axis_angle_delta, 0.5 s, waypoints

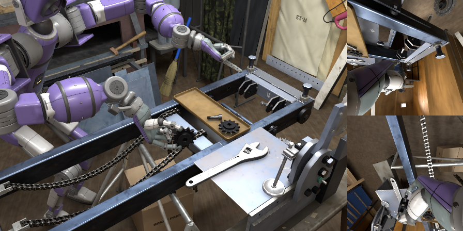R 707 -188 918, 99 11 -4, -4 -3 -100, 34, tips 16 15 124, 15 82 126, 7 45 63, -10 43 56. L 745 330 972, 84 41 35, -50 37 78, 0, tips 31 -83 85, 26 -144 97, 5 -40 64, -10 -38 58. Base. Camera 982 -859 1555, -31 73 -61, 92 38 -1

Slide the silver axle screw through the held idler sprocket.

right position: -0.1 0.0 0.1; rotation: 0.30 -0.93 0.21 0.2; gripper: 1.9; thumb: 0.2 2.1 -0.4; index: 0.2 -2.1 -0.3; middle: 0.0 0.0 0.0; ring: 0.0 0.0 0.0
left position: 2.6 -7.9 0.0; rotation: 0.01 -0.01 -1.00 5.6; thumb: 0.0 0.0 0.0; index: 0.1 -0.2 -0.3; middle: 0.0 -0.1 0.0; ring: 0.0 0.0 0.0
base: 0.1 0.2 5.5
